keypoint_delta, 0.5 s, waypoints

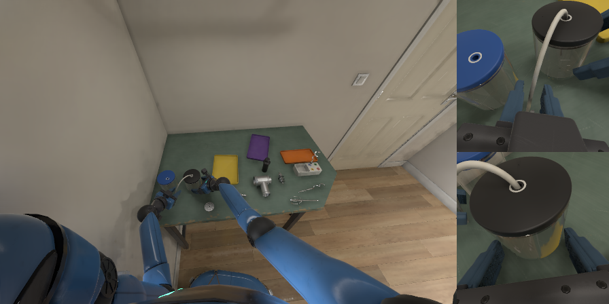R -179 810 494, -68 63 37, 49 1 87, 89. L -297 787 437, 24 56 79, 87 24 -43, 28. Base. Camera 843, 0 73 69, 100 0 0

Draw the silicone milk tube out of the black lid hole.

R500500500502500504498499496 L500496500476494512523507489
